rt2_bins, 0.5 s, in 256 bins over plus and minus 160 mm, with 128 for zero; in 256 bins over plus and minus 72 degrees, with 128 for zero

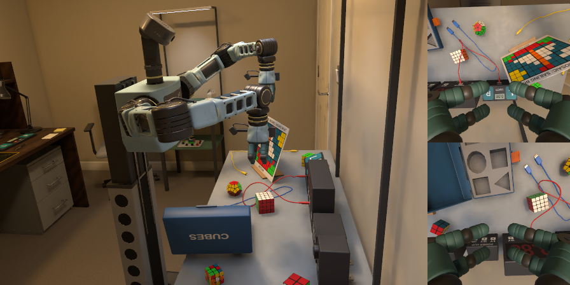R 451 -190 259, 0 0 -100, 0 100 0, 22, tips 19 -19 109, 19 19 109, -19 20 109, -19 -20 109. L 452 186 369, 0 1 -100, 1 100 1, 23, tips 19 20 109, 19 -19 109, -19 -20 109, -19 20 109. Base. Camera 571 -1241 701, -23 92 -32, 97 22 -8

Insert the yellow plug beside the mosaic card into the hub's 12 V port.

0 128 128 128 128 128 128 203 128 128 128 128 128 128 128 128 128 128 128 128 128 128 128 128 128 128 202 128 128 128 128 128 128 128 128 128 128 128 128 92 195 119
